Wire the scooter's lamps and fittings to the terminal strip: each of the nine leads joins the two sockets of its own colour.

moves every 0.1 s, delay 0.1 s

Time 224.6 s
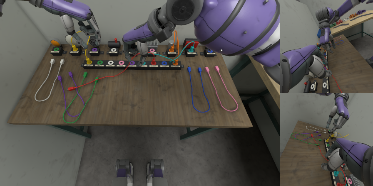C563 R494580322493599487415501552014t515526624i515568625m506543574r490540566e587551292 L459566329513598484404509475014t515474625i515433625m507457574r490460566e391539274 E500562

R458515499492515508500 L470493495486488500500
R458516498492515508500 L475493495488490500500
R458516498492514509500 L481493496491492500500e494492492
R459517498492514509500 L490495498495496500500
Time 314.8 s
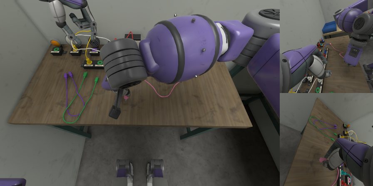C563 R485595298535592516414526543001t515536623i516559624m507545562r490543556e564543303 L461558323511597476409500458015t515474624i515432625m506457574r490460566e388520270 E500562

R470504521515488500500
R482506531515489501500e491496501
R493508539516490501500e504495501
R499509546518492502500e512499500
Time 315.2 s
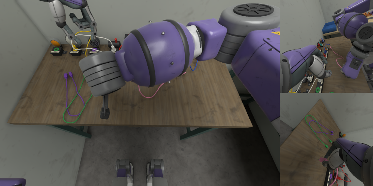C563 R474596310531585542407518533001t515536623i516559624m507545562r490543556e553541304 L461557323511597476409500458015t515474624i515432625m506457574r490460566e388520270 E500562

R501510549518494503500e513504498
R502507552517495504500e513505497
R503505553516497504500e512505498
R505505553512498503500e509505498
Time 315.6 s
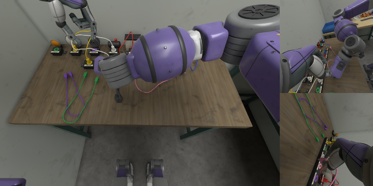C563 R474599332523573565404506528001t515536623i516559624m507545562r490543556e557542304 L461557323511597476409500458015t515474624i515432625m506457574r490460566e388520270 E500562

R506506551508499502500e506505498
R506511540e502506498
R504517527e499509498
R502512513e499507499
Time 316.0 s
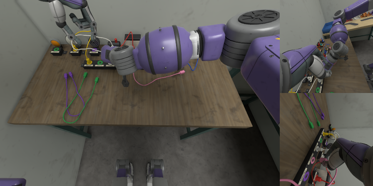C563 R475603351521566572404502527001t515536623i516559624m507545562r490543556e559544303 L461558323511597476409500458015t515474624i515432625m506457574r490460566e388520270 E500562

Re500503500
hold
R501500500t503514495
hold
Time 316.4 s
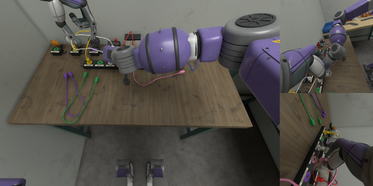C563 R475604353521566572404501527001t515536623i516559624m507545562r490543556e559545303 L461557323511597476409500458015t515474624i515432625m506457574r490460566e388520270 E500562

hold
hold
Rt501515495i503484494
R501501500502500501500
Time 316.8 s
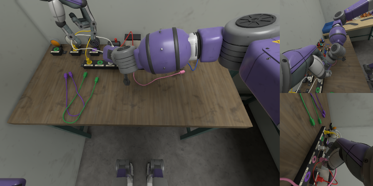C563 R476604353521567572404501527002t517535623i516559624m507545562r490543556e559545303 L461557323511597476409500458015t515474624i515432625m506457574r490460566e388520270 E500562

R501504501504500501500
R502506501506500502500
R502507500507500502500
R501506500505500502500
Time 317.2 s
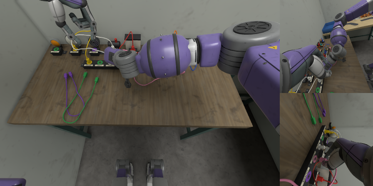C563 R476606353520562576404497527002t516535623i516559624m507545562r490543556e560548302 L461557323511597476409500458015t515474624i515432625m506457574r490460566e388520270 E500562

R501505500
R500505500
R500505500
R500505500500500502500
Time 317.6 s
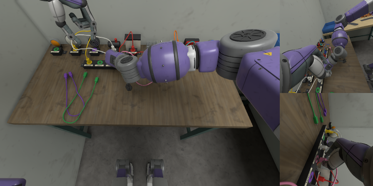C563 R476608353519560578404495527002t516535623i516559624m507545562r490543556e560552301 L461557323511597476409500458015t515474624i515432625m506457574r490460566e388520270 E500562

R502505500499500504500
R503506500498500504500
hold
hold
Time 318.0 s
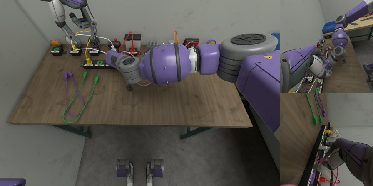C562 R476609353516561577404491527001t514536623i516559624m507545562r490543556e562554300 L461557323511597476409500458015t515474624i515432625m506457574r490460566e387520270 E500562

hold
hold
hold
R501500501
R500496500e500493502
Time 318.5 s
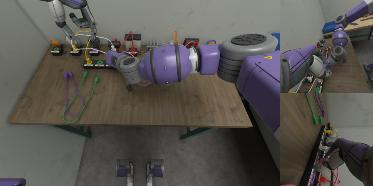C562 R476609353515561577404491527001t514536623i516559624m507545562r490543556e562554300 L461557323511597476409500458015t515474624i515432625m506457574r490460566e388520270 E500562

R499492500e500491503
R499490498e500493502
R499494498e501496501
R500497500
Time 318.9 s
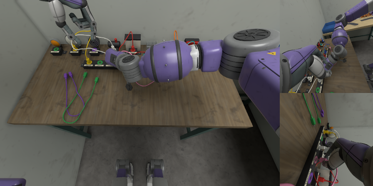C563 R476606353516562577404491527002t516535623i516559624m507545562r490543556e562551301 L461557323511597476409500458015t515474624i515432625m506457574r490460566e388520270 E500562

hold
hold
hold
R500503502495500498500
R500506504492500496500
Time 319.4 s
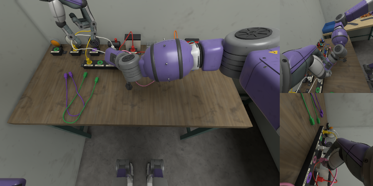C563 R476605353516562577404491527002t516535623i516559624m507545562r490543556e562551301 L461557323511597476409500458015t515474624i515432625m506457574r490460566e388520270 E500562

R499507503494500497500
R500506501497500500500
R502505500498500503500
R502504500498500505500
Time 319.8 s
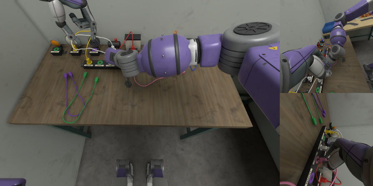C563 R476608354518568571404497527002t516535623i516559624m507545562r490543556e560549302 L461557323511597476409500458015t515474624i515432625m506457574r490460566e388520270 E500562

R501503500
hold
Rt503516494
hold
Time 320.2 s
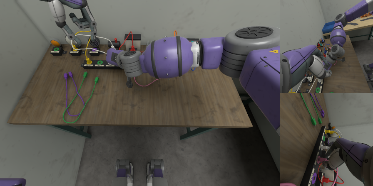C563 R477609354515570570404493528002t515535623i516559624m507545562r490543556e562550301 L461557323511597476409500458015t515474624i515432625m506457574r490460566e388520270 E500562

hold
R500501501t504525489i504476489m500500501
R499501501t505531485i505471485
R500502501499500502500t505531485i506470484
R501504501499500504500
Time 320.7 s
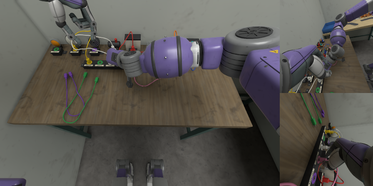C563 R476609354515569570404493527001t515536623i516559624m507545563r490543556e562550301 L461557323511597476409500458015t515474624i515432625m506457574r490460566e388520270 E500562

R502506501499500505500t506531485i506469484
R502507501498500505500
R503508501498500504500
R503508502498500504500
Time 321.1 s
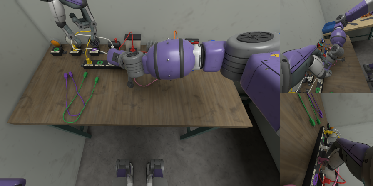C562 R476610354510571569405487527000t513537623i516559624m507545563r490543556e564553300 L461557323511597476409500458015t515474624i515432625m506457574r490460566e387520270 E500562

R504508501498500505500
R505509502498501505500
R506511502497501504500
R507512502497501503500
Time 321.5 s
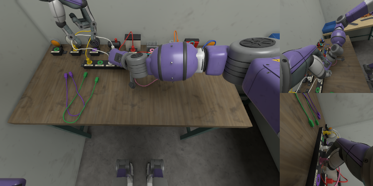C562 R477611354505573568406481527000t512538622i516560625m507545563r490543556e567555299 L461557323511597476409500458015t515474624i515432625m506457574r490460566e388520270 E500562

Rt507529486m500500499
R506511503499501500500
R506511503
hold
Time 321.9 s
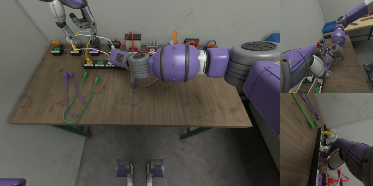C562 R477612353502574567406478527000t511540622i515561625m507545562r490543556e568557298 L461557323511597476409500458015t515474624i515432625m506457574r490460566e388520270 E500562

hold
R502503501t508525488i507468484e499495502
R500498499t506518493i505477491
R499497499t501506498i501492498
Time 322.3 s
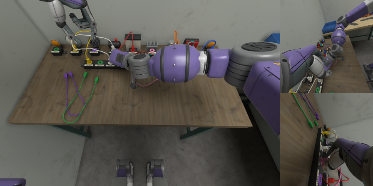C562 R477612353502574567407478528000t511540622i515562625m507545562r490543556e568556298 L461557323511597476409500458015t515474624i515432625m506457574r490460566e388520270 E500562

Rt498500500i497501500
Rt499497500i492506501
R501498501500500500500t500497500i497506500
R501499502t500497500i498506500
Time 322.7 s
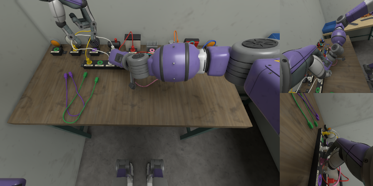C563 R477611352503575566406479528000t510540622i517560625m507545562r490543556e568555299 L461557323511597476409500458015t515474624i515432625m506457574r490460566e388520270 E500562

Rt500497500i498505500
Ri498505501
R501498501t501495500i499505500m500500501r500500501
R501487498t503493502i500504500m500499506r500499505
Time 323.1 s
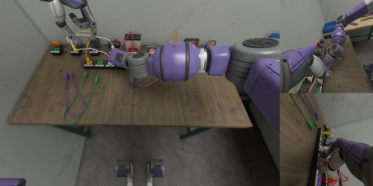C563 R477611352503575566406479528004t510536622i515566625m507545562r490543556e568555298 L461557323511597476409500458015t515474624i515432625m506457574r490460566e388520270 E500562

R503473495t503493502i500501500r500497506
R507460492t503494502i500498500m500500506r500498507e514472505
R514454491499501500500i500498500m500500503r500499505e519465504
R523453490496503499500r500500504
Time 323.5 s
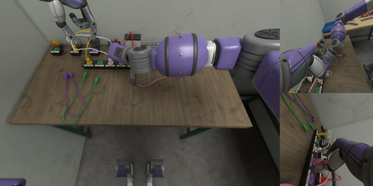C563 R479600351503575566407479528013t514529624i515569625m507544568r490540562e571548300 L461557323511597476409500458015t515474624i515432625m506457574r490460566e388520270 E500562

R531457489494505499500t501502500i500498500m499500505
R540466489492507499500t501504500i501495500
R546477490490510498500i500495500e533471486
R551488491488513499500t500503500i500495500m500500501e534477482
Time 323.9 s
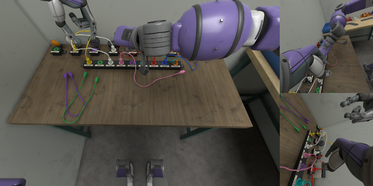C563 R491582346508580560408482536011t515529624i515566625m506544573r490540566e583534298 L461557323511597476409500458015t515474624i515432625m506457574r490460566e388520270 E500562

R552499492487515500500t500503499i500496499e533485480
R551510494487516501500t500500501i500498500
R547517496489516501500t500502500i500497499
R544524497490516502500t501509498i502490497m500500498r500500498
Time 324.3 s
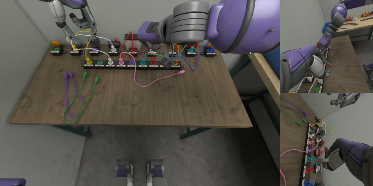C563 R513581342518589543418490556005t515532624i516561625m506544574r490540566e597527290 L461557323511597476409500458015t515474624i515432625m506457574r490460566e388520270 E500562

R542530497490517502500t500502500i500499500m500500501r499500500
R539535498491517503500t499498501i499504502m500500501r500500501e514512485
R536540499491516503500i499506502r500500501e513513486
R532545500492515504500e508517489
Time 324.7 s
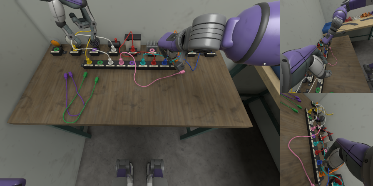C563 R532594340523594524434497575001t515535624i516558625m506543574r490540566e605532282 L461557323511597476409500458015t515474624i515432625m506457574r490460566e388520270 E500562

R527546500494513503500t500499500i500501500e506519491
R518539500497508502500e502517494
R510532500e500514497
R504521500
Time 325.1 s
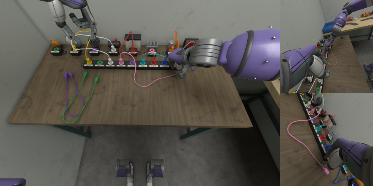C563 R543612339522597511449501586005t515533624i516561625m506544575r490540566e608540278 L461557323511597476409500458015t515474624i515432625m506457574r490460566e387520270 E500562

R501512500
R500505500
hold
hold
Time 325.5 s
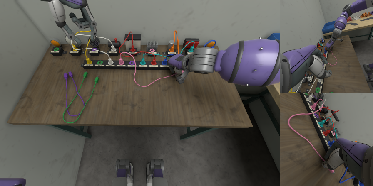C563 R544619339522597511450501586005t515532624i516561625m506544575r490540566e607542278 L461557323511597476409500458015t515474624i515432625m506457574r490460566e388520270 E500562

R500500500
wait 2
Rt500505500i500495500
hold
Rt500505500i500494500
Rt500505500i501494500
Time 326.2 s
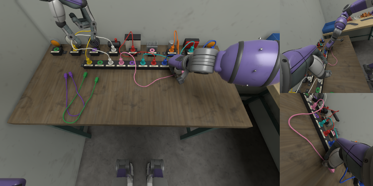C563 R544619339522597511449501586000t515537625i516557626m506544575r490540566e607543278 L461557323511597476409500458015t515474624i515432625m506457574r490460566e388520270 E500562

Rt500505500i501494500
Rt500505500i501494499
Rt500506500i501494498
Rt500506499
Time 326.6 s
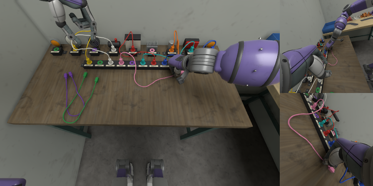C563 R544619339522597511449501586000t515541625i517552626m506544575r490540566e607543278 L461557323511597476409500458015t515474624i515432625m506457574r490460566e388520270 E500562

Ri500498499
Rt501513496i501491497m500500499r500500499
Rt502519494i502485494m500500497r500500497
Rt503523492i504481492
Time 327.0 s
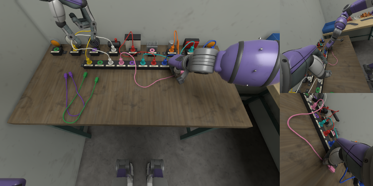C563 R544619339522597511449501586000t514540626i517549625m506544574r490540565e607543278 L461557323511597476409500458015t515474624i515432625m506457574r490460566e388520270 E500562

Rm500500497r500500497
Rm500500497r500500497
Rm500500497
Ri503486493m500500497r500500497
